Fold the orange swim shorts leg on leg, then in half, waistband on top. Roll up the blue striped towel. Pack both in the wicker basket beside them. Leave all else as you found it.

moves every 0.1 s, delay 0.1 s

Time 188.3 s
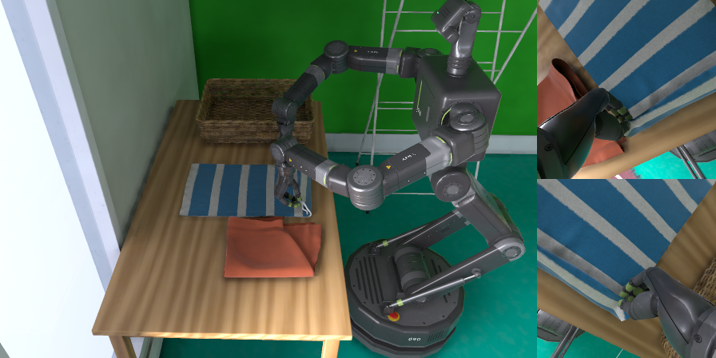C538 R526756603567575499425567501000t517542623i522558626m503554625r487550622l473552609e563676658 L524755545566575498575434499000t510455622i518444626m503442627r487452622l472450609e565695489

R492506501 L492508499
R496503502 L496505500
R499501502
hold
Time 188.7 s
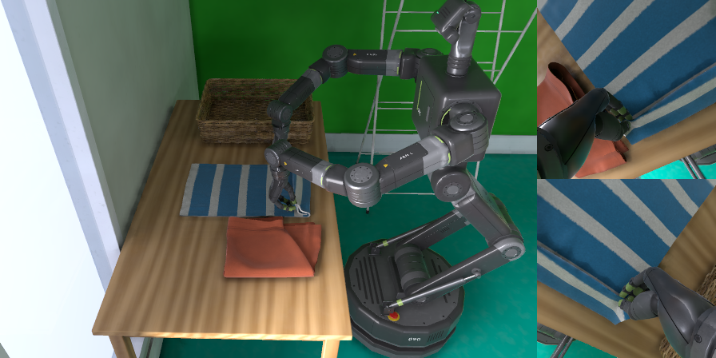C538 R521759603567575499425567501000t517542623i522558626m503554625r487550622l473552609e562679655 L520759546567575499575433499000t510455622i518444626m503442627r487452622l472450609e564697493

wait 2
Lt508477489i501517493m502511495r500499500l500499500
Lt507491496i502508497m502505497r500493500l499495500
Lt506508501i502497499m501497498r500488500l500489500
Lt505514502i502493499m501495498l500487500
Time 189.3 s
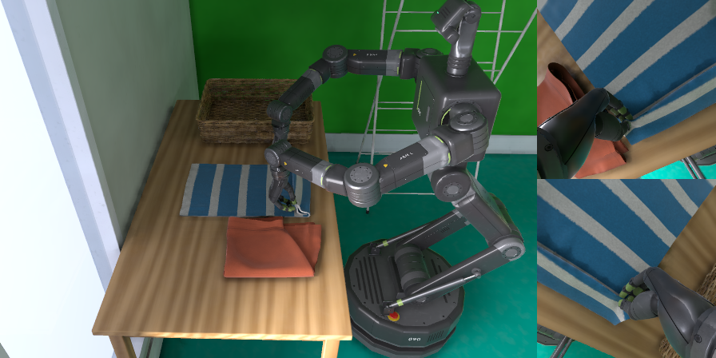C538 R521759603566575499425566501000t517542623i522558626m503554625r487550622l473552609e562679655 L520759546566575499575434499000t511456622i520444626m504441627r487448622l472447609e564697493

Lt505515502i500492499r500492499
Lm500497500r500495500l501494500
Lt500503500i500498500
Lt499499500
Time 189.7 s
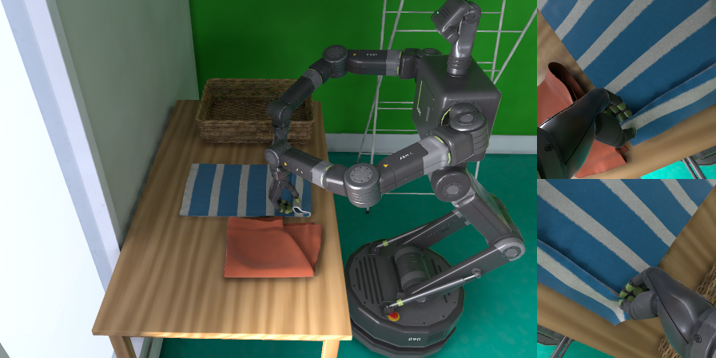C538 R521759603566575499425566501000t517542623i522558626m503554625r487550622l473552609e562679655 L520759545566575498575434499020t516471624i521436625m504437625r487437621l472435609e564697493

L496497500500500501500t499496500i500503500m500502500r500501500l500502500
L488494501500500503500t500492499i500502500m500501500r500503500l500504500
L484491502500500505500i500501500l500503500
L489490502500500507500t500499499i500499500m500499500r500499500l500499500
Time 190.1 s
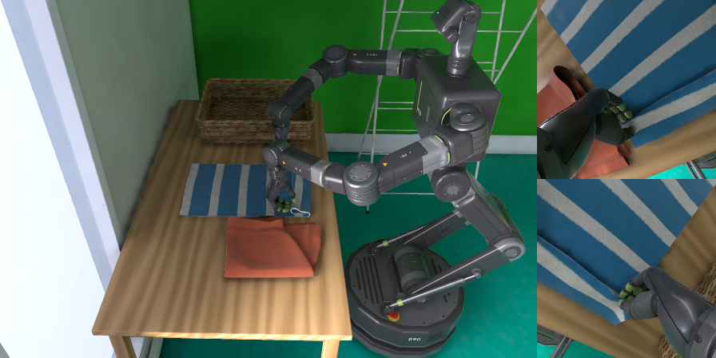C538 R521759603566575499425566501000t517542623i522558626m503554625r487550622l473552609e562679655 L516758546564576498576436499013t515466624i521438625m504438625r487439622l473437609e564696494

L496489502501500509500t500506500i500497500m500497500r500496500l500495500
L501487501501500511500t500508501r500495500l500495500
L504486501501500513500t500507501i500497500m500497500r500496500l500496500
L506486501502500514500i500498501e508494478
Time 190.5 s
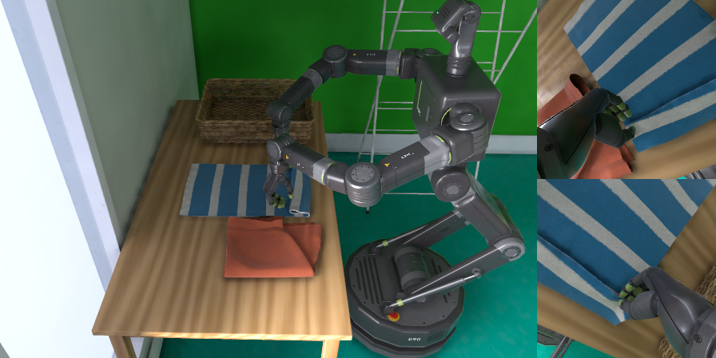C538 R521759603566575499425566501000t517542623i522558626m503554625r487550622l473552609e562679655 L514753546553585499585447498020t515470624i521435625m504435625r487435622l473433609e564694491

L508487502503500515500m500498500r500498500l500498500e509495477
L509488502503500516500i500499500
L510491502503500516500t500502500i500499500r500498500l500498500
R500498500 L511494502503500517500m500499500
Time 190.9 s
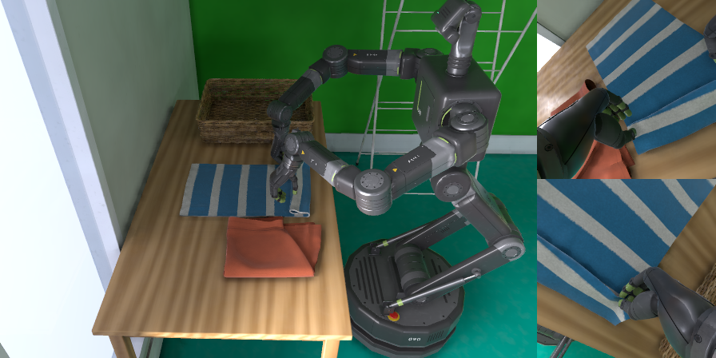C538 R521759603566575499425566501000t517542623i522558626m503554625r487550622l473552609e562679655 L516749547533594502594467497025t515473624i521434625m504433625r487433622l473431609e568693481

L512497503503500517500t500502500i500498500m500498500r500498500
L513500503503500516500r500499500l500499500
L514501503503500516500t500501500i500498500r500499500l500498500
L515501502503500516500t500501500
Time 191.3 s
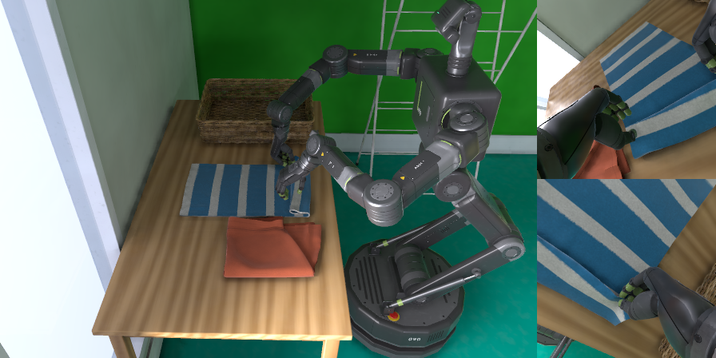C538 R521759603566575499425566501000t517542623i522558626m503554625r487550622l473552609e562679654 L520748548509599507599491496029t515475624i521432625m504431625r487431622l473429609e574695473

L516502502503500516500t500502500i500498500m500499500r500499500
L517504502503500515500i500499500
L517505503503500514500i500499500m500499500r500499500l500499500e513512492
L516505502502500513500r500499500
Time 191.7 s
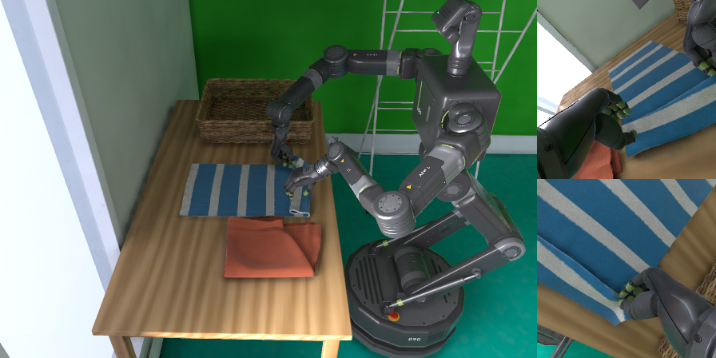C538 R521759603566575499425566501000t517542623i522558626m503554625r487550622l473552609e562679654 L525750549487599511599514496031t515476624i521430625m504430625r487430622l473428609e580700468

L515506502502500512500t500501500i500499500m500499500r500499500
R501499500 L514507502502500511500
L512507502502499510500r500499500l500499500
L511507502502499508500
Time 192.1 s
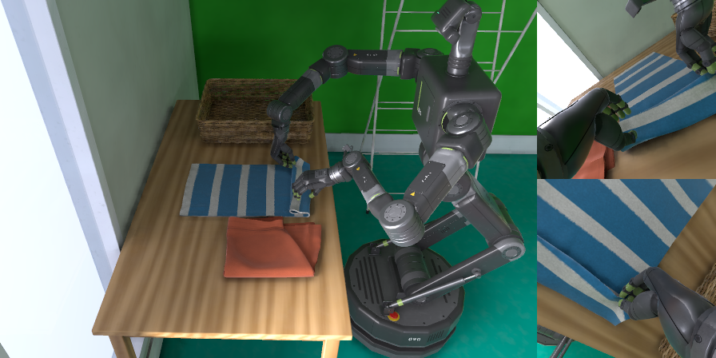C538 R521759603566575499425566501000t517542623i522558626m503554625r487550622l473552609e562679654 L530752550471594514595530497033t515477624i521429625m504429625r487429622l473427609e586706465

L509505501502500506500
hold
L502499501500500501500
L501499501
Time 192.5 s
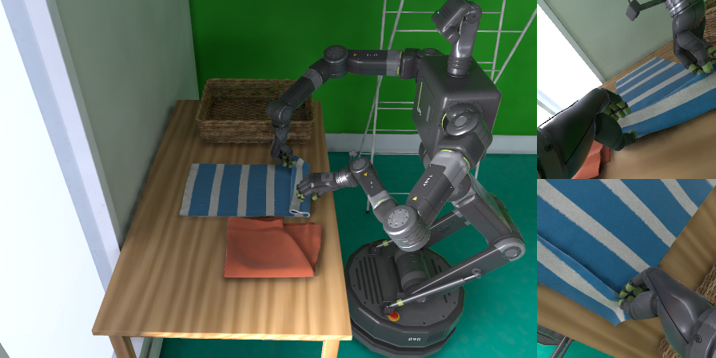C538 R521759603566575499425566501000t517542623i522558626m503554625r487550622l473552609e562679654 L533754550464592516593537498033t515477624i521429625m504429625r487428622l473426609e589710465

hold
Lt500501500m500499500
L500501500500500499500
L500504501500500498500i500499500r500499500l500499500
L500506501500501497500
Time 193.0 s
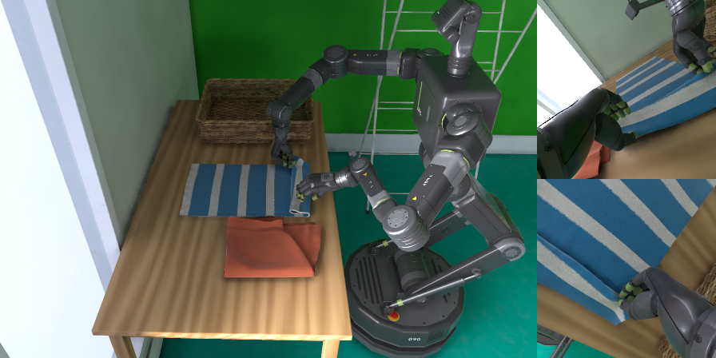C538 R521759603566575499425566501000t517542623i522558626m503554625r487550622l473552609e562679654 L533755550465592516593536498034t515478624i521429625m504428625r487428622l473426609e589710465

L500508501499501497500t500501500i500499500m500499500
L499509500499501496500
L500510501500501496500i500499500r500499500l500499500e497498502
L500509501500501496500
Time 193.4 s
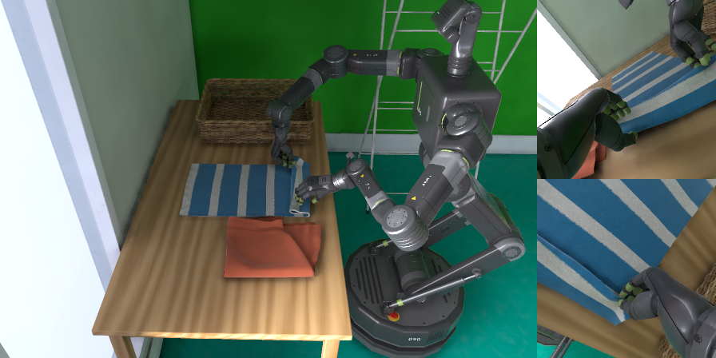C538 R521759603566575499425566501000t517542623i522558626m503554625r487550622l473552609e562679654 L532759551470594516595531496036t514479624i521428625m504427625r487427622l473425609e589710465

L500508501499501496500t501501500
L500507501500500497500
L500505500500500498500
L500503500
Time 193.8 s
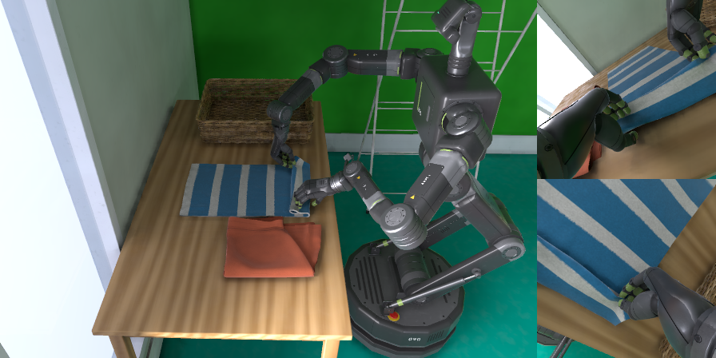C538 R521759603566575499425566501000t517542623i522558626m503554625r487550622l473552609e562679654 L532763551475595516596526496037t515479624i521427626m504427625r487426622l473425609e588710466

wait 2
Lm500499500
hold
Lt500499500i500501500m500500501r500504500l500504500
R499499500500500501500 L499498500500500499500t500492499i500505499m500502500r500506500l500506500
R498499500500500502500 L498498500t500499500i500503500r500503500l500501500
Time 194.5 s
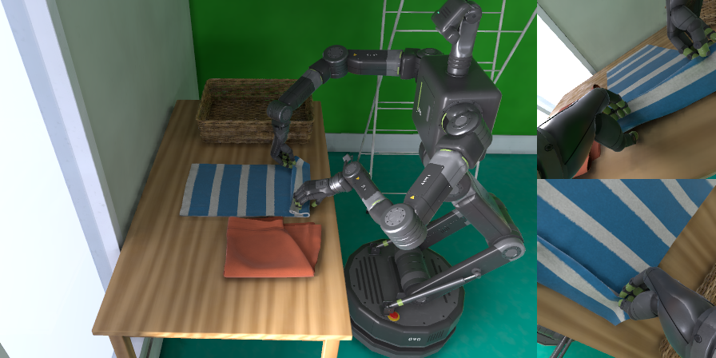C538 R521759603566575499425566501000t517542623i522558626m503554625r487550622l473552609e562679654 L532763551475596516596526495037t515479624i521427625m504427625r487427622l473425609e588710466

R497500500500500504500 L498498501t500499500i500501500m500502500r500503500l500502500
R497500501500500504500 L499499501t500494499i500503499m500503499r500504500l500504500
R497499501500500504500 L498499500t500500501i500502500m500501500r500503500l500502500
R497499500500500504500 L498499500t500497500i500504500m500504500r500505500l500505500
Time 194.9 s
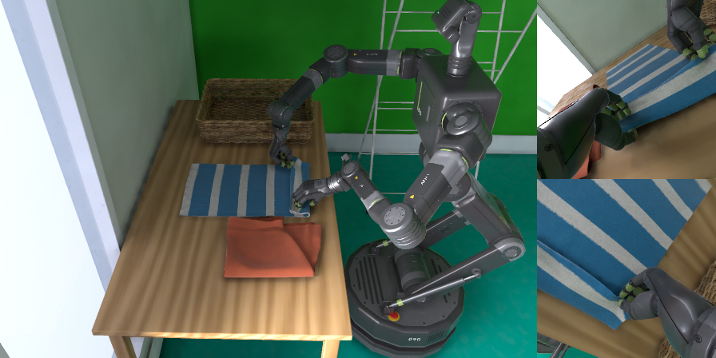C538 R520760603563578499422563501000t517542623i522558626m503554625r487550622l473552609e562679655 L531763551476596516597525495030t515475624i521431625m504430625r487432622l473430609e587709466

R498500500500500504500 L498498501t500498501
R499500500t501526487i498481492m501493497 L498498501500500499500t500496500i500504500m500505500r500505500l500505500
Rt500514494i498488496m501497499r500503500l500503500 L498499500t500496500i500504500m500504500l500504500
R500498500t498498499i499497498m501503500r500508500l500505500 L498499500t500496500i500504500m500504500r500505499l500506500
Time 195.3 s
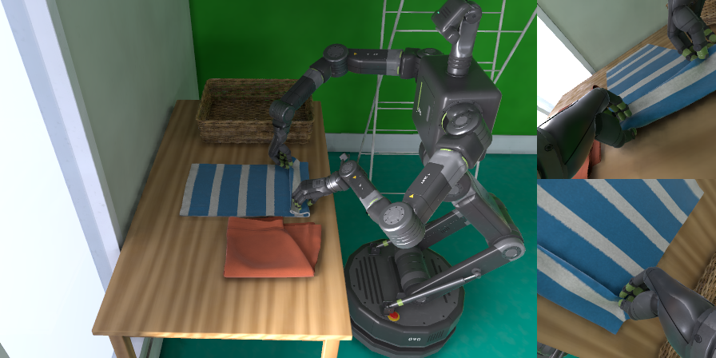C538 R518760603559580499420559501000t517542623i522559626m503554625r487550622l473552609e563678655 L530763551477596515597524495022t515472624i521435625m504434625r487437622l473435609e587709467

Rt498493501i500500499m500505500l500508500 Lt500496500i500504500m500504500
R500498500t498491501i500502499m500506500r500508500l499508500 L499498501t500495500i500504500m500504500r500506500l500506500
Rt498491501i500504500m500506500r500506500l500506500 L498498500t500494500i500505500m500505500l500506500
Rt499493500i500505500m500505500r500506500l500506500 L498499500t500493500i500506500m500505500r500505500l500506500
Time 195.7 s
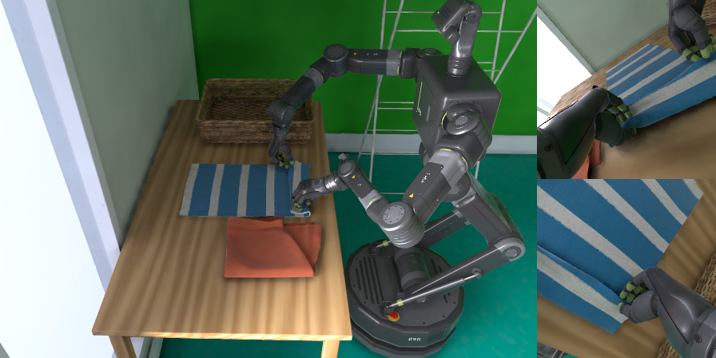C538 R518760603559580499420559501010t515534624i521559625m504560625r487559621l472561609e562678655 L529763551477596516597524495016t515469625i521439626m504439625r487443622l472442610e586709467

R500499501t500497500 Li500507500m500505500r500506499l500506500
Rl500503500 Lt500496499i500508499m500506500r500506499l500506500
Li500510498m500507499r501506500
R496497500500500501500 Li499505498m500507499r501505500
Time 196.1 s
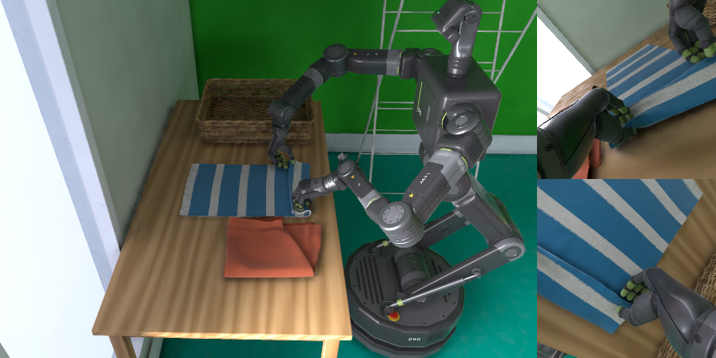C538 R518760603559580499420559501019t515530624i521563625m504564625r487564622l473566609e562678655 L528762551477596516597524495013t514471626i522442627m504443626r487449622l472450610e586709467

R489493499500500503500 Lm500507499
R487489498500500506500 Lm500506500
R492487498500500508500e500487503 Lt502489498i500505499m500502499
R499486498500500510500t500499500i500502500m500501500r500502500l500501500 Lt503476493i499511496m501505496
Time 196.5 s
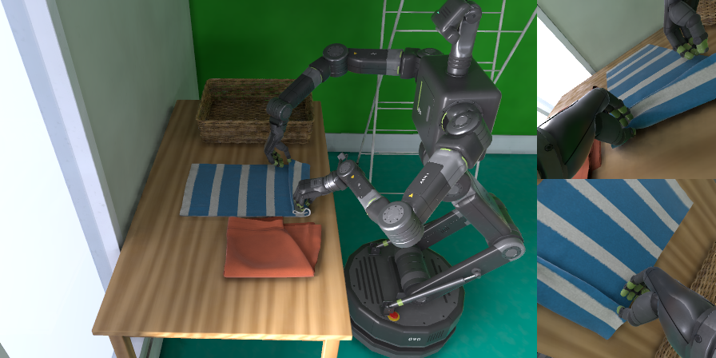C538 R514758603556583499417556501019t515530624i521563625m504564625r487564622l473566609e562677654 L528762551477596516597524495010t513471626i521443626m504448627r488452622l472451610e586709467

R504484498499500512500 Lt505465486i499518493m501508494
R507484497498500514500t500497500i500503500m500503500r500503500l500503500 Lt505465483i499517492m501511494
R509485497497500516500 Lt504467484
R511488497497499517500t500496500i500503500m500504500r500503500l500504500
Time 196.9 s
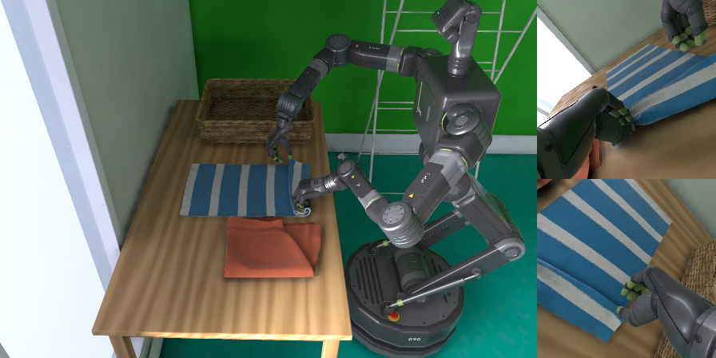C538 R514751601539592498408539501023t515528624i521566625m504566625r487567622l473568609e564671660 L528762551477596516597524495001t513463624i518447625m503447626r488452622l472451610e586709467

R513492497497499517500
R515496497497500517500t500497500i500503500m500503500r500503500l500503500
R516498497497500517500e508500515
R518500496497500516500t500497500i500503500m500503500r500503500l500503500e507504513
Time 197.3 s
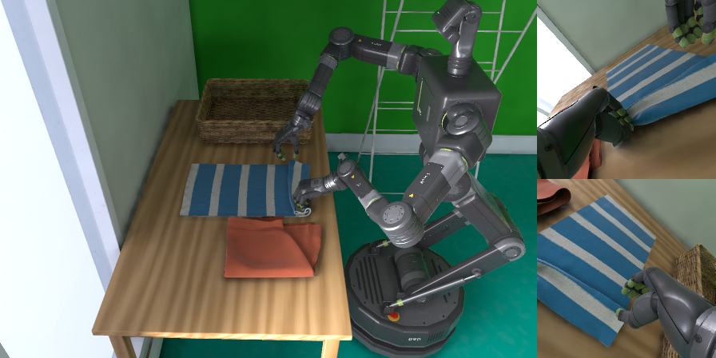C538 R518749600514599494401514499030t515524624i521569625m504570625r487570622l473572609e568667668 L529762551477596515597524495001t512463624i517447625m503447626r488452622l472451610e586709467

R520502496497500516500e507511513
R521504497497500515500t500497500i500503500m500503500r500503500l500503500e506516510
R521505497497500515500
R521506497497499513500t500497500i500503500m500502500r500503500l500502500
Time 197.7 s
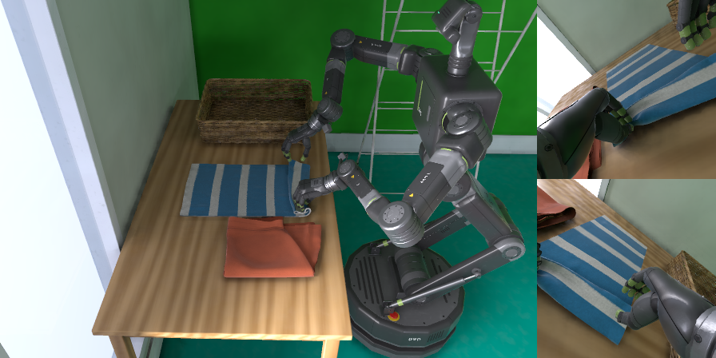C538 R525750598495599491400494499035t515522624i521572625m504572625r487572622l473575609e571671674 L528762551477596515597524495001t512463624i517447625m503447626r488452622l472451610e586709467

R520507498497500512500
R518508498498500510500t500498500i500502500m500502500l500502500
R516508498498500509500
R512505498498500506500
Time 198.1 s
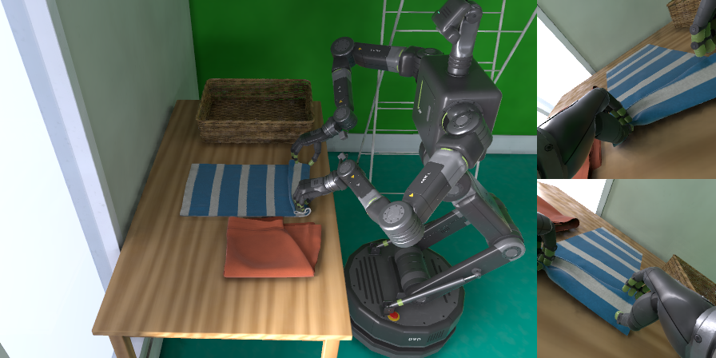C538 R532753597478597487403477499040t514519624i521575625m504574625r487575622l473577609e573680676 L529762551477596515597524495001t512463624i517447625m503447626r488452622l472451610e586709467

R506502499499500503500
hold
hold
hold
R501502500500500499500t501499500r500501500e498497498
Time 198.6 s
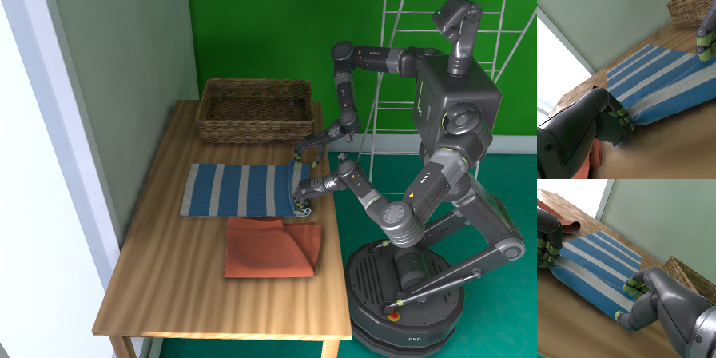C538 R534754597472595485404472499041t514519624i521575625m504575625r487575622l473578609e574684676 L528762551477596515597524495001t512463624i517447625m503447626r488452622l472451610e586709467

R500504500500500498500t501498500i500501500m500501500r500502500l499501500
R499506500500499497500
R499508500500499497500t500498500i500502500m500502500r500502500l500502500
R500509500500499497500
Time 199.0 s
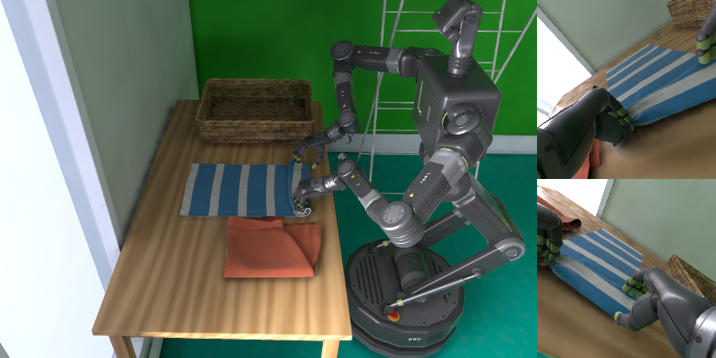C538 R534756597474596485403474499043t515518624i521576625m504576625r487577622l472578609e573683676 L528762551477596515597524495001t512463624i517447625m503447626r488452622l472451610e586709467

R500510500500500496500t500498500i500502500m500502500r500502500l500502500
R499510500500499496500
R499509500500499496500
R500507500t500499500l500501500
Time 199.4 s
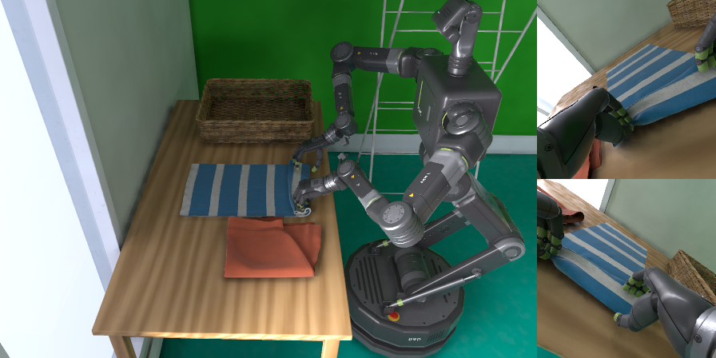C538 R534761597480597485402479498047t515516624i521578625m504578625r487579622l473581609e573684675 L529762551477596515597524495001t512463624i517447625m503447626r488452622l472451610e586709467

R500505500501500498500t500502500i500498500m500498500r500498500l500498500
R499503500t500506500m500499500r500494500l500494500
R498500500500500500500t500502500m500498500r500498500l500499500
R498499500t500503500i500498500r500495500l500496500
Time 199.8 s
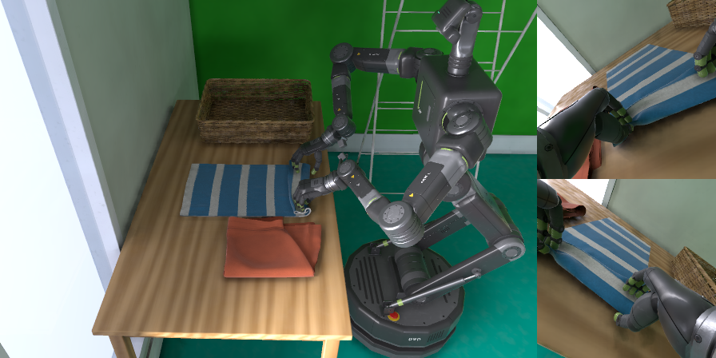C538 R534763597483598486402483497045t515517624i521577625m504577625r487577622l473578609e573685675 L529762551477596515597524495001t512463624i517447625m503447626r488452622l472451610e586709467

R498499501500500501500t501512498i499493500m500496500r501496500l500496500
R497499501500500501500t500504500i500496500m500496500l500496500
R497499500500500501500t500503500i500496500m500496500r500495500l500496500
R498499500500501501500t499500501i500496500m500496500l500497500e498498498
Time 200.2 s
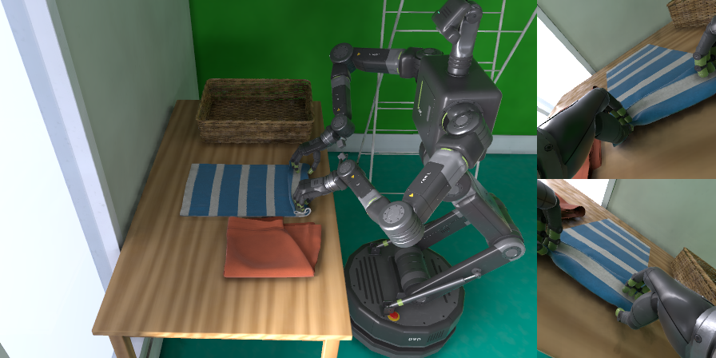C538 R533763597482597485402481497034t516525624i521572625m504574625r487573622l473574609e573685675 L529762551477596515597524495001t512463624i517447625m503447626r488452622l472451610e586709467

R498499500500501502500t499502500m500496500r500495500l500496500
R497498500t500503500i500496500m500496500l500496500
R497499500t500504500i500496500m500496500r500495500l500495500
R498499501500500501500t500504500i500496500m500496500r500496500l500495500
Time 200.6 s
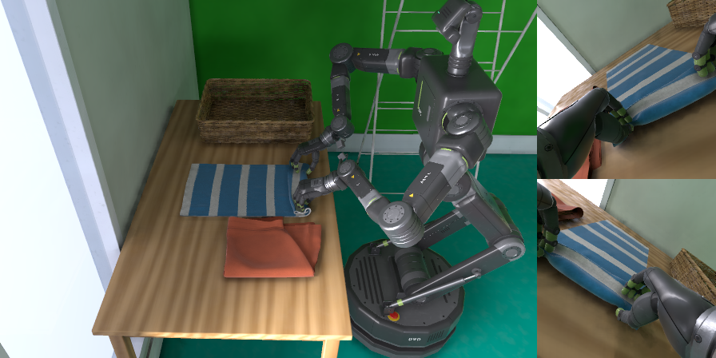C538 R531763597480597486402480498028t515526624i521567625m504569625r488567622l473570609e572685674 L529762551477596515597524495001t512463624i517447625m503447626r488452622l472451610e586709467

R498499501t500504500i500496500m500496500r500495500l500495500
R498499500500500501500t499504500i500496500m500496500r500496500l500496500
R497499500500500501500t499504500i500496500m500496500r500494500l500495500
R498499500499500502500t499504500i500496500m500496500
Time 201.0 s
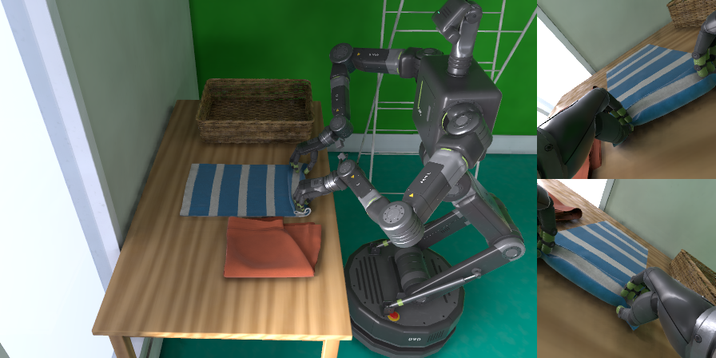C538 R530763597479597486402479498019t516529624i521563625m504565625r488562622l473564609e572685674 L529762551477596515597524495001t512463624i517447625m503447626r488452622l472451610e586709467

R498498500t500505500i500495500m500495500r500494500l500495500
R498499500500500501500t500505500i500495500m500495500r500494500l500494500
R497499501t500506500i500495500m500495500r500494500l500494500
Rt499507499i500494500m500495500r500494499l500494500
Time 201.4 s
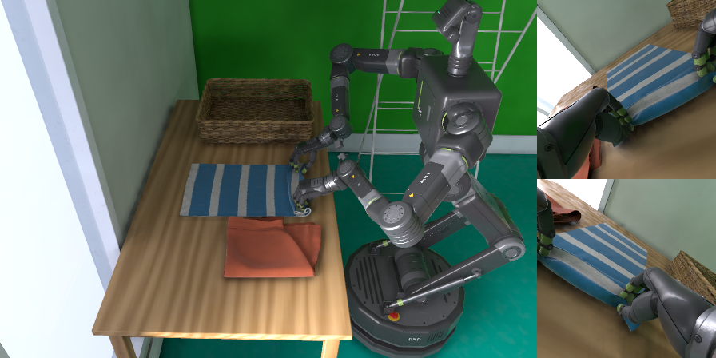C538 R529762597477596485403477498010t516533625i521558626m504559625r487555622l473558610e573686674 L529762551477596515597524495001t512463624i517447625m503447626r488452622l472451610e586709467

Rt499508499i500493499m500495500r500494499l500494500
Rt500508499i500492499m500495500r500495500
Ri500492499m500495500
Rt500503499i500494498m500494499
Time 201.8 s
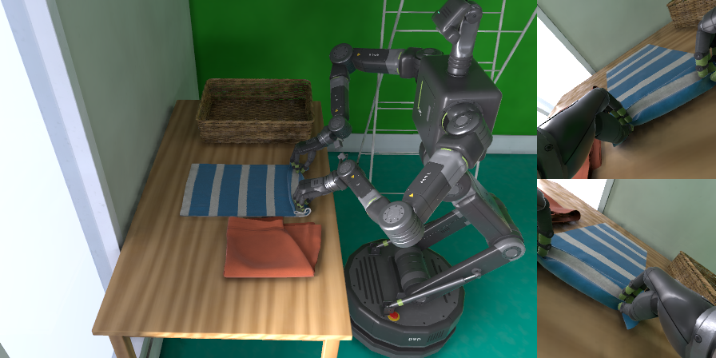C538 R528762597477596485403476498002t515537625i522554627m504554626r487549622l472550610e573685674 L528762551477596515597524495001t512463624i517447625m503447626r488452622l472451610e586709467

Rt500506498i499495498
Rt501520493i498489496m501495497
Rt503533487i498484494m501493496r500499499
R500498500500500499500t505541482i498480491m501491495 L500499500500500498500
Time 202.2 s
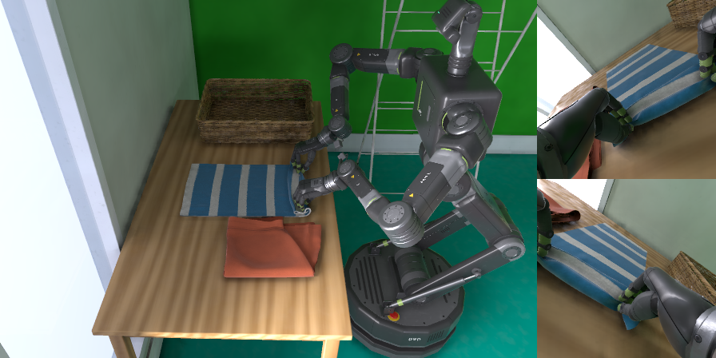C538 R528762597477596485403476498001t514535626i521551626m504551626r487548622l473549610e573685674 L528762551477596515597524495001t512463624i517447625m503447626r488452622l472451610e586709467

R499496500500500497500t505540482 L499496500500501496500
R498493500500500494500m501491495 L498493500499501494500
R497490500500500492500i499477490 L497491499499500492500
R496489500501500490500e495479497 L495489500500500490500
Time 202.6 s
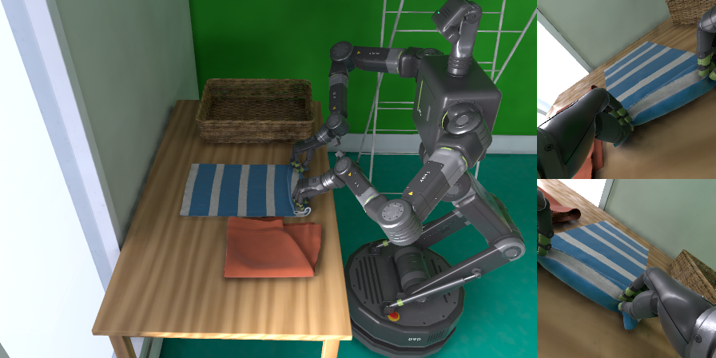C538 R528761597483597485402482498000t514537626i520553626m504551626r487547621l473549610e572683674 L528761551483598515598518494001t512463624i517447625m503448626r488453622l472451610e585707467

R495489500501499489500e495477496 L494489500500501488500e487482503
R494490500500499488500e495477494 L493490500499501487500
R493491500500499487500e496479495 L492490499499501487500
R492491500501499486500 L492491500499501487500
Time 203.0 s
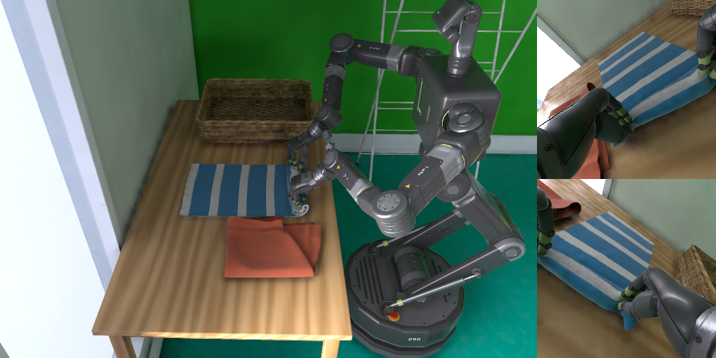C538 R526757597499599486400499497000t515537626i523553626m504551626r487547621l473549610e570675673 L526757551501599514600500493001t512463624i517447625m503448626r488453622l472451610e580700468

R491491501501499486500m501490495 L491492500499501486500
R491492501500500486500t505538481 L490493500499501486500
R491494500500500487500 L490493500499501487500
R491495500500499488500 L490494500500501488500
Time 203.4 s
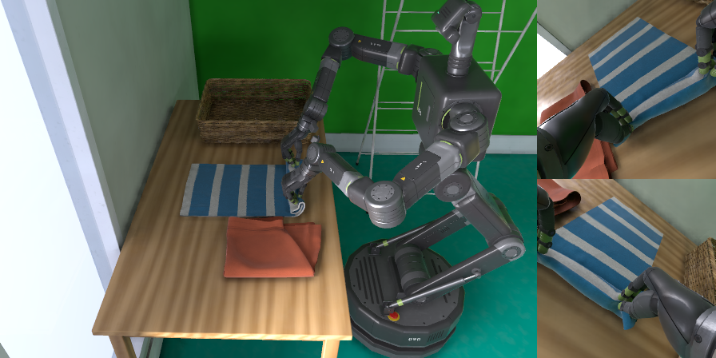C538 R522754597519597486402519496000t515537626i523552626m506551626r487547621l473549610e568668669 L522755551520597513598481492001t512463624i517447625m503448626r488453622l472451610e575695472

R492495500500499489500 L491495500500500489500m501511495
R493497501500499490500 L492496500500500491500t507467484
R494498500500499492500 L493498500499501492500
R496499500500500495500e496501492 L495499500499500494500t507466484i503518493
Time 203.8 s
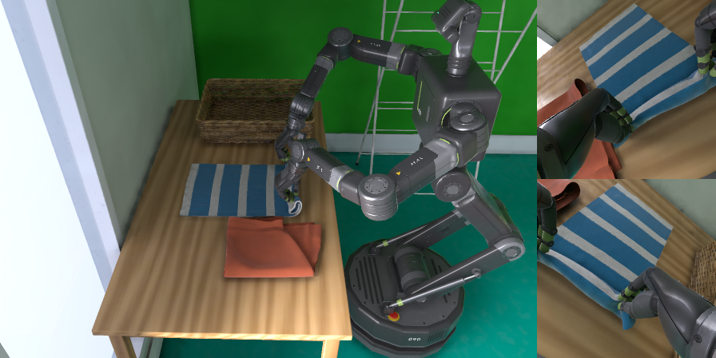C538 R519753597532594487405532495000t515537626i523552626m506551626r487547621l473549610e567666666 L519753551533593512594467492000t512464624i517447625m502449626r488453622l472451610e571693477

R498498500e498498495 Lm503510495
L500499500500500500500
R501499500500500500500 L501499500t507465484m503510495
Li503518492
